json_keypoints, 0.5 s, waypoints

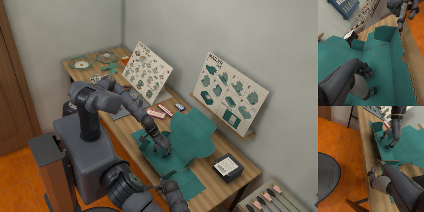R 306 -177 25, -8 -11 -99, 59 79 -14, 0, tips 38 83 85, 26 144 96, 5 40 64, -10 37 59, -21 38 55. L 457 47 17, 0 1 -100, -51 86 1, 30, tips 14 -22 124, 20 -67 124, 4 -67 124, -13 -71 122, -28 -73 109. Base. Camera -190 -647 1211, 49 57 -66, 81 -58 9
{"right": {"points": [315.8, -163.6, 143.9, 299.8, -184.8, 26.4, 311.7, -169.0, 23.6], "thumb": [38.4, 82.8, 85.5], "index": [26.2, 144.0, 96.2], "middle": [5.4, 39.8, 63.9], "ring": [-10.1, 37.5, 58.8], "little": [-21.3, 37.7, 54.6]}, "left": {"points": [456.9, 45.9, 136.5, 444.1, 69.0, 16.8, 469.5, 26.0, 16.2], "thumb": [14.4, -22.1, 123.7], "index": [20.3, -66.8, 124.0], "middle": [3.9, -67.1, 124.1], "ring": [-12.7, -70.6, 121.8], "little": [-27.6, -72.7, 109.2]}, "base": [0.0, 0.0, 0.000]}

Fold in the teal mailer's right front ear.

{"right": {"points": [340.0, -160.5, 158.6, 323.6, -181.9, 41.2, 335.5, -166.1, 38.4], "thumb": [38.4, 82.8, 85.6], "index": [27.3, 142.9, 97.4], "middle": [5.4, 39.9, 63.9], "ring": [-10.1, 37.2, 59.1], "little": [-21.2, 37.9, 54.4]}, "left": {"points": [456.6, 48.4, 117.4, 446.7, 66.0, -2.2, 464.2, 36.3, -3.0], "thumb": [15.5, -34.2, 121.7], "index": [20.4, -64.2, 124.1], "middle": [3.9, -67.2, 124.1], "ring": [-12.6, -70.7, 121.8], "little": [-27.6, -72.8, 109.3]}}
